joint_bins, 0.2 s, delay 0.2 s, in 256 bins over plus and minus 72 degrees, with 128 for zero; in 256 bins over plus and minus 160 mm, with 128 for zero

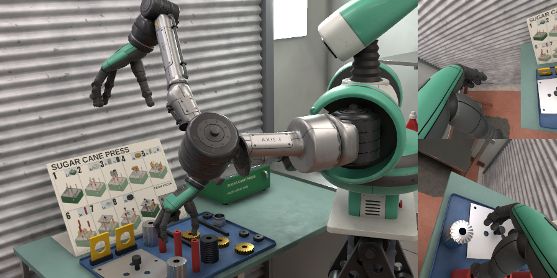R joints 43 20 -59 98 35 -68 21, 460 56 132, -1 1 -100, 76 65 0, 67, tips 15 6 124, 24 88 125, 6 89 125, -10 40 66, -21 39 59. L joints 89 41 -44 95 62 -109 38, 505 207 526, 0 0 -100, -100 0 0, 96, tips 15 12 123, 21 -106 124, 4 -106 125, -13 -107 122, -28 -104 102. Torso joints 447. Base. Camera -48 1209 739, 33 -91 -26, -94 -33 -4

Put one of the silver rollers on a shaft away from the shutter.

127 127 127 125 127 131 127 179 128 127 128 128 128 128 128 128 128 128 128 128 128 128 128 128 128 128 128 128 128 128 255 128 128 128 128 128 128 128 128 128 128 128 128 128 128 128 128 128 128 128
